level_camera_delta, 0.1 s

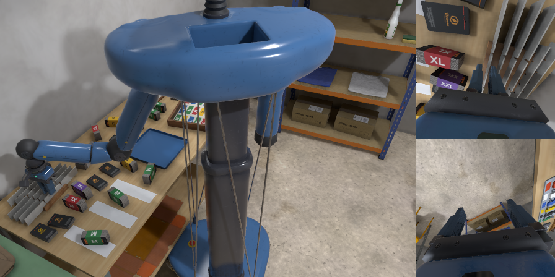R 273 897 1390, 5 95 32, -73 -18 66, 94. L -679 967 874, 0 100 0, -95 0 31, 18. Base. Camera 1040, -2 63 77, 100 3 0

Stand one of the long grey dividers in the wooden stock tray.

R500500500 L498497509500502500500 B500500500
